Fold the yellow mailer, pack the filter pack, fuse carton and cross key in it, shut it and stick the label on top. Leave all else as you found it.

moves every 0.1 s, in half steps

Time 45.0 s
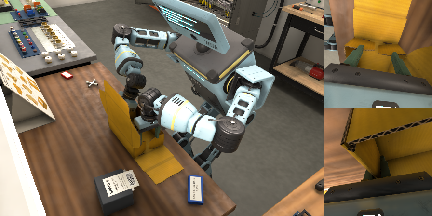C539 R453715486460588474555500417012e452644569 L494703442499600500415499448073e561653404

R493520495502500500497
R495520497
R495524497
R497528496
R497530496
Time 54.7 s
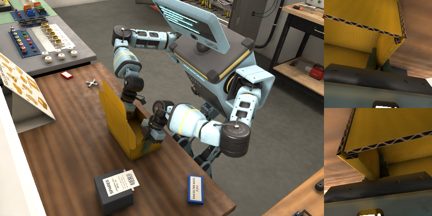C539 R451719485460589476554501416009e452646568 L488715436462589475557501418010e566655401

L495508491496496501503
hold
hold
hold
R500502498500500500500 L500502498500500500500
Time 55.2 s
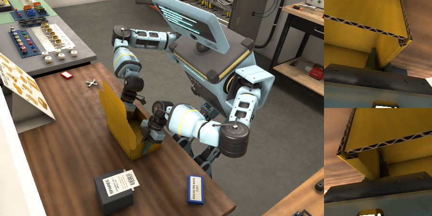C539 R451719485461589476554501416009e452646568 L487715435462588474558501418014e566656401

hold
L500502498
R500502500
hold
L500500498500500500497
L493502493
L486504484498504498500
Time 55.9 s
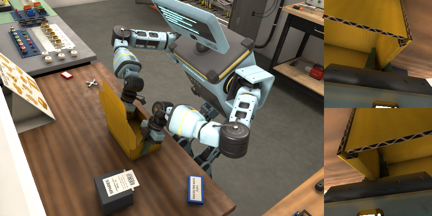C539 R451719485461589476553501415009e452646568 L486716435461589474557501418013e566656401

L488510484
L495516491498500500497
L499518494
L499520494
L499524494
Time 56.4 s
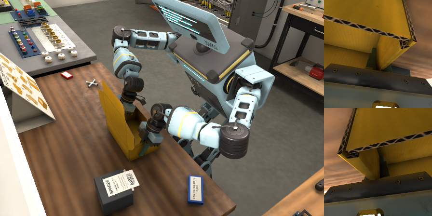C539 R451719485460589477552501415009e452646567 L485717434460588474555501417011e566657401

L499526496499498496497
L501530496
L499536496
L501542496
L499546496
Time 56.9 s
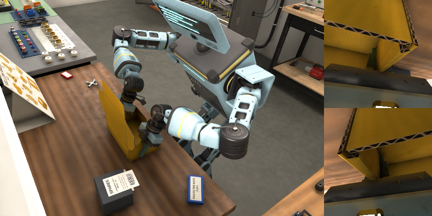C539 R451719485460589477552501415009e452646567 L485718433460588475555501416010e566658401

L501546496
L499544496498498498500
hold
L499540496
R500500498 L499538496
R493494493 L497520494
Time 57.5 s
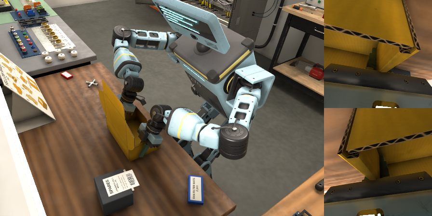C539 R451719485460589477552501415009e452646567 L485718434461589475555500416010e566658401

R486486484496494503513 L495494493498498500512e496488503
R486486484 L493488493
L495488497
hold
R500496500500500500500 L500494500500500500500
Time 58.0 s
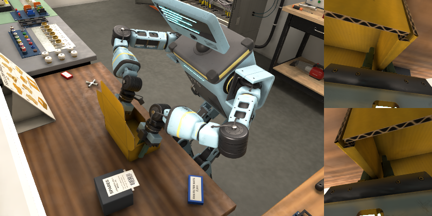C539 R449717483460588475554501416022e453645567 L484717433461588474555500417022e566656401

R507460505505500491500 L507460503505500491500
R514414512512500482500 L515414508512498482507
R504400528513504480500e509446521 L532398499515492480500
R484420545512512482507e506466515 L552416483514482482516e531456494
R454450563507522489500e498478555 L572444455512468486500e559470486
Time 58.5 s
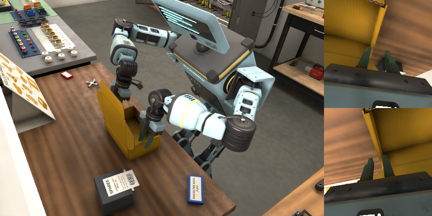C539 R449698488471594484551501414029e454636572 L491698432474595481561500421042e569647401

R431476583501528496505e494490574 L588466435511458492513e584488478
R418490592500532500500e495500581 L598482425509452495500e596502476
R416492595500534502505e499504577 L600488423507450495513e598508480
R416492595502534500500e502506572 L600502423507450495500e597514486
R416490595502532500505e505506566 L598512423507450495513e598518492
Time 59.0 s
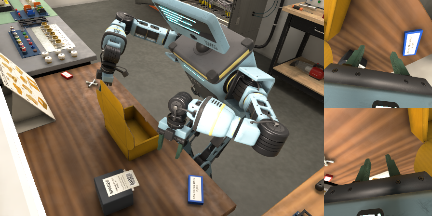C539 R429694513470595493523500403039e453636593 L517693413488597482589503454068e594647395

R416492595502532500500e506508560 L598522425507452493500
R416490593500534500505e508508553 L599526427507452493507
R416494593500534500500e506512546 L582542438507458495500
R418502592502532502504e508510541 L562560453506468497500
R418508594502532502500e507512535 L537566473502482498500
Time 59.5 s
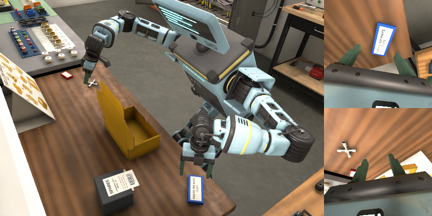C539 R406692539469595503493501400053e455639607 L540703396499599486600500492088e617654397

R418510592500532500505e503512524 L513558490
R416514595500534500500 L500536500
R418514592500534500505 L498512500500500500500
R418516592500534500500 L500502500
R418514592500532502505e495510491
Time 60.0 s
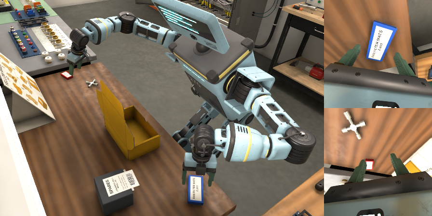C539 R384695565472595512462501407063e455643611 L542711394500599486600500495088e618656397

R420514590500532502500
R423514586500532500500
R437514572502526500500
R455510551502518502500
R473504526500510502500
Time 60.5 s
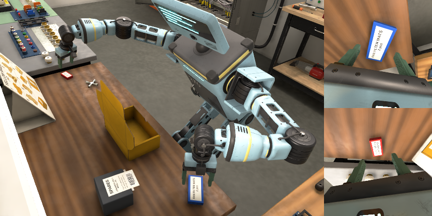C539 R367699586476595519440501420068e452648602 L542711394500599486600500495088e618656397

R489500508500504502503
hold
hold
hold
hold
L499510496500504500500
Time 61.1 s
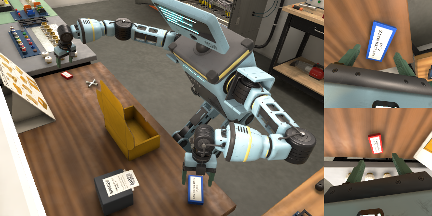C539 R365699587476595520438501421071e452648601 L542711394500599486600500495088e618656397

L501522494500508500500
L503534493500508500500
L501538496
L502532498500502500500
L500524498
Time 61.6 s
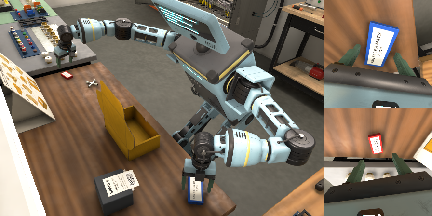C539 R365699587476595520438501421071e452648601 L542719393499599486599500490088e619658397

L500512500
L500504500
hold
L500500500500500500497
L500500500500500500496
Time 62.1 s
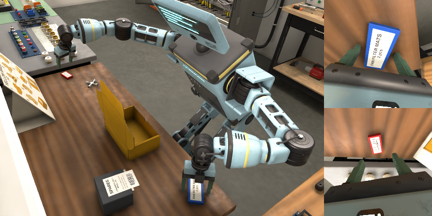C539 R365699587476595520438501421071e452648601 L542721393499599486599500490084e619659397

hold
L500500500500500500497
hold
L500500500500500500497
hold
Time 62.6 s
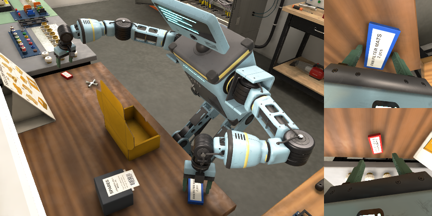C539 R365699587476595520438501421071e452648601 L542721393499599486599500490078e619659397

L500500500500500500497
hold
L500500500500500500497
hold
L500500500500500500497
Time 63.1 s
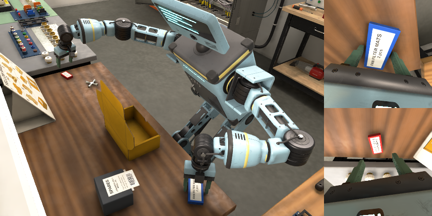C539 R365699587476595520438501421071e452648601 L542721393499599486599500490069e619659397

hold
L500500500500500500497
hold
L500500500500500500497
hold
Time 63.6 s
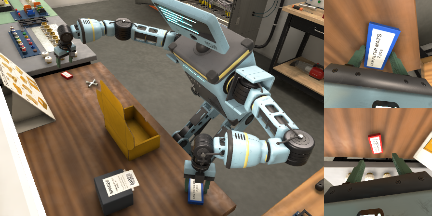C539 R365699587476595520438501421071e452648601 L542721393499599486599500490063e619659397

L500500500500500500497
hold
L500500500500500500497
hold
L500500500500500500497
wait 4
